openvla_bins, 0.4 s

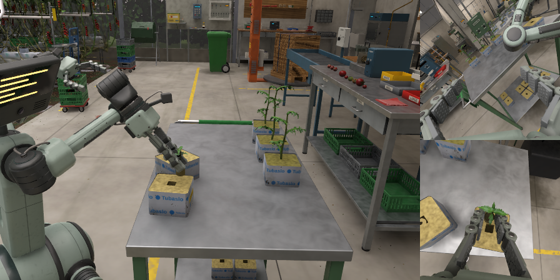R -80 54 870, 61 76 25, -8 36 -93, 22. L -431 -226 1292, 90 37 -22, -42 65 -64, 116. Camera 1390, 2 -93 -36

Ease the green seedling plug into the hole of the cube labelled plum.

114 130 123 129 135 130 46 128 128 128 128 128 128 255
